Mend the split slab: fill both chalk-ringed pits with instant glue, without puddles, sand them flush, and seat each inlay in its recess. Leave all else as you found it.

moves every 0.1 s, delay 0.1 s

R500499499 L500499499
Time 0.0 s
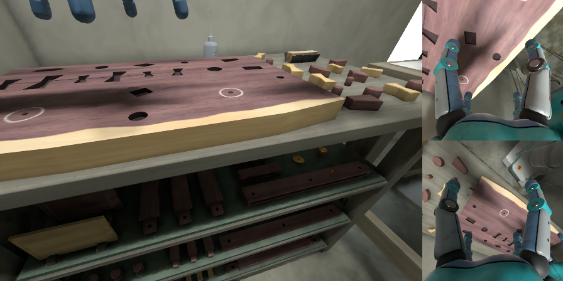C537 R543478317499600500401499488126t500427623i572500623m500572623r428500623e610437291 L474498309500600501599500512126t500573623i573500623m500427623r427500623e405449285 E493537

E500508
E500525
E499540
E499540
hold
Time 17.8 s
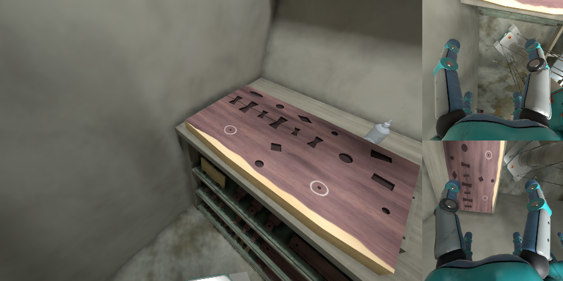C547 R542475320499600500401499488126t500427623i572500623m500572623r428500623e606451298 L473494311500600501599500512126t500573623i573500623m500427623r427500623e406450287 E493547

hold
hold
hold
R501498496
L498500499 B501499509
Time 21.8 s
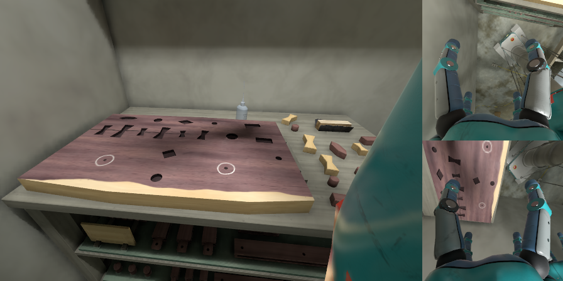C531 R469482321500600499435499424126t500427623i572500623m500572623r428500623e529461348 L425501268500600501564500576126t500573623i573500623m500427623r427500623e393458203 E450531

hold
hold
hold
hold
hold
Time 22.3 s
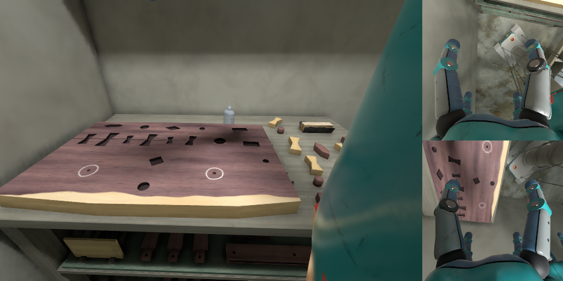C530 R465482320500600499438499421126t500427623i572500623m500572623r428500623e524461349 L423501265500600501561500579126t500573623i573500623m500427623r427500623e394459198 E448530

R504503504500505502500t500507500i494500500m500494500r506500500e510499503 L499509494
R508507509500510504500t500512500i488500500m500488500r512500500e520500506 L496521487
R512510513499514506500t500511500 L492532481
R514512516498516507500t500509499i490500499m500490499r510500499 L490540478
R514512517498517507500t500506500i489500500m500489500r511500500 L490544476
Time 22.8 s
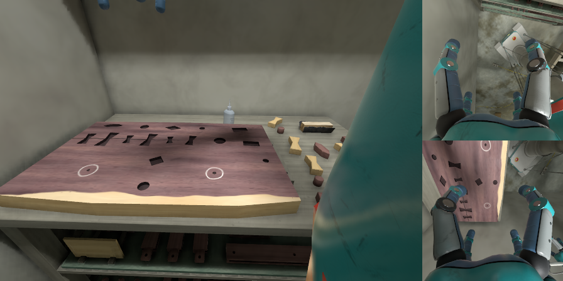C530 R469486325493600498426494433109t500439623i561500624m500561624r439500624e532461352 L420512259499600501561500579126t500573623i573500623m500427623r427500623e391464193 E448530

R513512516499518507500t500505500i489500500m500489500r511500500 L491544475
R514513516499518507500t500505500i488500500m500488500r512500500 L492545474
R515514517499517507500t500506500i489500500m500489500r511500500 L493545473
R515514518499517507500t500507500i495500500m500495500r505500500 L495544473
R515513518498517507500t500508500i495500500m500495500r505500500 L496543473
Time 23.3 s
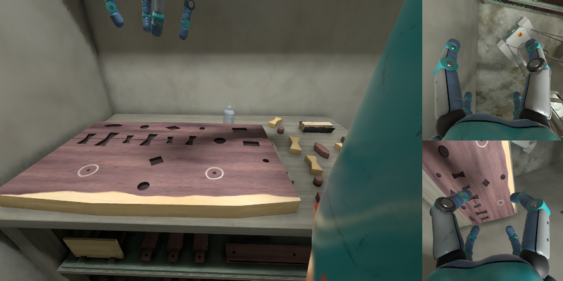C530 R475494335479598500410481461084t500448623i546500623m500546623r454500623e550466354 L415538245500600501561500579126t500573623i573500623m500427623r427500623e387477179 E448530

R514513517498517508500t500509500 L497543473
R514513516499518508500t500501500i494500499m500494499r506500499 L498544472
R514513517499518507500t500511499i479500496m500479496r521500496 L500544471
R514514517499517507500t500503500i495500500m500495500r505500500 L501543471
R514513516499517507500t500515498i485500497m500485497r515500497 L502542471
